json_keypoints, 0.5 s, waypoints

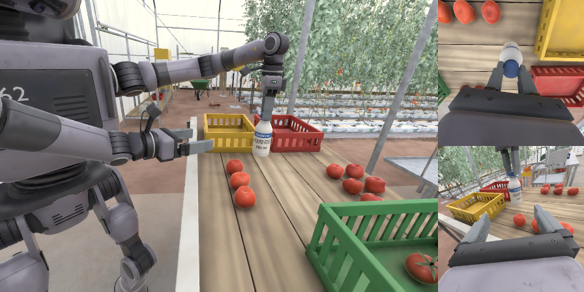R 340 277 150, 24 97 -10, 97 -24 0, 94. L 420 521 195, 0 0 -100, -57 82 0, 33. Camera 700 -90 356, -56 72 -40, 78 63 4
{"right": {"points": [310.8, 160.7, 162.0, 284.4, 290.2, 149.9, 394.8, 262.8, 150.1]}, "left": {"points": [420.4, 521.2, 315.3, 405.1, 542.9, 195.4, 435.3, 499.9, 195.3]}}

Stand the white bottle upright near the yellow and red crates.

{"right": {"points": [310.7, 160.5, 162.2, 284.2, 290.1, 150.1, 394.7, 262.7, 150.3]}, "left": {"points": [425.9, 534.2, 272.3, 420.4, 543.4, 152.4, 432.1, 526.7, 152.3]}}
